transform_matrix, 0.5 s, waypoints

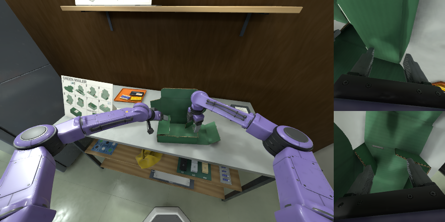R 568 -161 79, 0 -1 -100, -93 -36 0, 74. L 611 36 95, 49 -44 -75, 30 90 -33, 65. Base. Head 0 44. Camera 130 0 625, 72 0 -69, 0 -100 0
right matrix: 0.357 -0.934 0.004 0.568 -0.934 -0.357 -0.009 -0.161 0.009 -0.001 -1.000 0.079; gripper: 0.074
left matrix: -0.817 0.298 0.494 0.611 0.060 0.896 -0.441 0.036 -0.573 -0.330 -0.750 0.095; gripper: 0.065
base: 0.000 0.000 0.000
head: 0.002 0.767

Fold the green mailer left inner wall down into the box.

right matrix: 0.365 -0.931 -0.021 0.565 -0.931 -0.365 -0.004 -0.160 -0.004 0.021 -1.000 0.067
left matrix: -0.819 0.274 0.505 0.610 0.059 0.914 -0.401 0.035 -0.571 -0.299 -0.764 0.085; gripper: 0.062
